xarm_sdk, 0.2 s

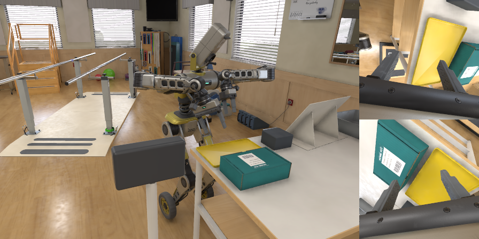R 541 -265 989, 37 24 -90, -75 -50 -44, 80. L 335 22 960, 40 -7 -91, 90 -16 41, 75. Base. Camera 1294 -926 1399, -79 50 -35, 53 85 1
right.set_servo_cartesian([540.8, -264.8, 989.4, -154.0, -0.1, -56.5])
right.set_gripper_position(616)
left.set_servo_cartesian([335.3, 21.9, 959.7, 156.0, -0.1, 80.0])
left.set_gripper_position(578)
base.move(0.0, 0.0, 0.0)

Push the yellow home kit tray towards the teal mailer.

finish()
